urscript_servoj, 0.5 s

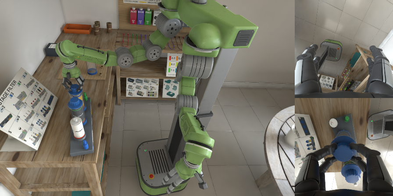R joints -8 30 38 45 60 -148 -100, 628 -124 222, 0 -1 -100, -98 22 -1, 28, tips 19 -23 145, 18 21 145, -18 20 145, -18 -22 145. L joints 73 -42 93 67 105 164 -136, 180 511 221, 0 0 -100, 98 20 0, 126, tips 18 74 147, 18 -74 147, -18 -74 147, -18 74 147. Torso joints 838. Base. Camera 444 788 965, -21 -70 -68, -97 21 8
servoj([-0.1338, 0.5218, 0.6703, 0.7783, 1.0403, -2.5779, -1.7464]) # right
rq_move(198) # right
set_thumb([0.019, -0.023, 0.145]) # right
set_index([0.018, 0.021, 0.145]) # right
set_middle([-0.018, 0.020, 0.145]) # right
set_ring([-0.018, -0.022, 0.145]) # right
servoj([1.2700, -0.7327, 1.6295, 1.1640, 1.8397, 2.8710, -2.3769]) # left
rq_move(0) # left
set_thumb([0.018, 0.074, 0.147]) # left
set_index([0.018, -0.074, 0.147]) # left
set_middle([-0.018, -0.074, 0.147]) # left
set_ring([-0.018, 0.074, 0.147]) # left
set_torso([0.838])
set_base([0.000, 0.000, 0.0000])

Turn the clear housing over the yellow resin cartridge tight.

servoj([-0.1312, 0.4754, 0.8754, 0.5453, 0.9344, -2.4374, -0.8051]) # right
rq_move(227) # right
set_thumb([0.018, 0.002, 0.135]) # right
set_index([0.018, -0.013, 0.128]) # right
set_middle([-0.018, -0.014, 0.127]) # right
set_ring([-0.018, 0.012, 0.128]) # right
servoj([1.2734, -0.7362, 1.6304, 1.1671, 1.8413, 2.8705, -2.3793]) # left
set_base([0.000, 0.000, -0.0003])
